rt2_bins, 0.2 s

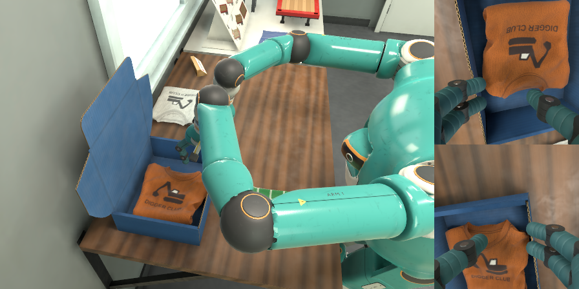R 543 43 160, 20 1 -98, -98 -5 -20, 41, tips 0 -29 145, 12 29 146, -12 29 146. L 540 158 161, 20 0 -98, 98 3 20, 43, tips 0 30 145, 12 -30 146, -12 -29 147. Base. Camera 290 670 825, 24 -65 -72, -93 -36 1

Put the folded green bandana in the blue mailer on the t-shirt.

0 109 122 125 129 134 125 179 128 129 129 128 127 129 128 127 129 110 120 124 127 134 126 179 128 127 128 128 129 128 128 129 128 128 128 128
